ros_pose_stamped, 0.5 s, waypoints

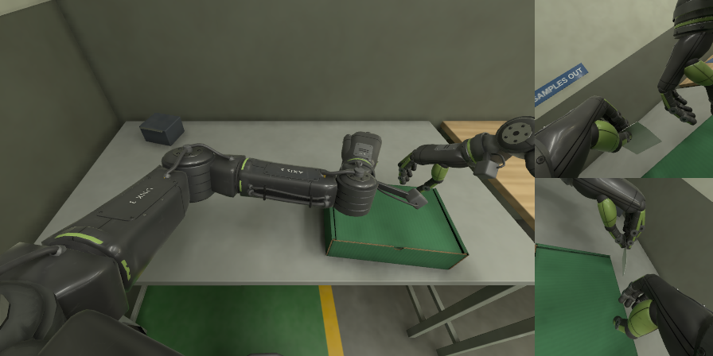R 613 -170 154, 1 2 -100, 45 89 2, 24, tips 15 27 124, 21 67 125, 4 66 125, -13 68 122, -28 69 109. L 601 -35 209, 64 -3 -77, -77 1 -64, 0, tips 15 -40 124, 21 -51 126, 4 -52 124, -13 -45 121, -28 -49 110. Base. Head 21 46. Camera 100 29 596, 65 25 -72, 36 -93 0
right_pose: {position: {x: 0.6126, y: -0.1703, z: 0.1539}, orientation: {x: 0.234, y: 0.972, z: 0.009, w: 0.001}}
right_gripper: {position: 0.0244}
right_thumb: {thumb_x: 0.0149, thumb_y: 0.0273, thumb_z: 0.1243}
right_index: {index_x: 0.0209, index_y: 0.0670, index_z: 0.1253}
right_middle: {middle_x: 0.0044, middle_y: 0.0664, middle_z: 0.1251}
right_ring: {ring_x: -0.0129, ring_y: 0.0676, ring_z: 0.1216}
right_little: {little_x: -0.0278, little_y: 0.0693, little_z: 0.1092}
left_pose: {position: {x: 0.6013, y: -0.0348, z: 0.2089}, orientation: {x: -0.659, y: 0.670, z: -0.250, w: 0.234}}
left_gripper: {position: 0.0000}
left_thumb: {thumb_x: 0.0148, thumb_y: -0.0402, thumb_z: 0.1242}
left_index: {index_x: 0.0214, index_y: -0.0508, index_z: 0.1256}
left_middle: {middle_x: 0.0039, middle_y: -0.0521, middle_z: 0.1242}
left_ring: {ring_x: -0.0125, ring_y: -0.0454, ring_z: 0.1214}
left_little: {little_x: -0.0277, little_y: -0.0492, little_z: 0.1097}
base: {forward: 0.0000, left: 0.0000, turn_left: 0.000}
head: {pan: 0.365, tilt: 0.799}

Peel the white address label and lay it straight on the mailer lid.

right_pose: {position: {x: 0.6124, y: -0.1710, z: 0.1539}, orientation: {x: 0.234, y: 0.972, z: 0.008, w: 0.001}}
right_gripper: {position: 0.0242}
right_thumb: {thumb_x: 0.0147, thumb_y: 0.0271, thumb_z: 0.1243}
right_index: {index_x: 0.0209, index_y: 0.0669, index_z: 0.1255}
right_middle: {middle_x: 0.0044, middle_y: 0.0657, middle_z: 0.1243}
right_ring: {ring_x: -0.0129, ring_y: 0.0675, ring_z: 0.1216}
right_little: {little_x: -0.0277, little_y: 0.0692, little_z: 0.1092}
left_pose: {position: {x: 0.6010, y: -0.0353, z: 0.2090}, orientation: {x: -0.659, y: 0.670, z: -0.249, w: 0.234}}
left_thumb: {thumb_x: 0.0162, thumb_y: -0.0501, thumb_z: 0.1209}
left_index: {index_x: 0.0199, index_y: -0.0422, index_z: 0.1229}
left_middle: {middle_x: 0.0043, middle_y: -0.0477, middle_z: 0.1219}
left_ring: {ring_x: -0.0125, ring_y: -0.0452, ring_z: 0.1213}
base: {forward: -0.0154, left: -0.1321, turn_left: 0.153}
